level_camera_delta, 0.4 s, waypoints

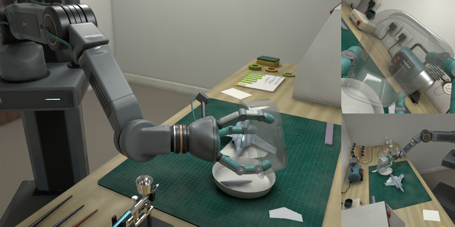R 185 317 582, 100 -1 1, 1 -23 -97, 99, tips 0 -66 145, 44 29 147, -45 30 147. Camera 438, 0 41 91, 100 0 0

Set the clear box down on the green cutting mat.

R474485507474481521485t500516501i496487500m506485499
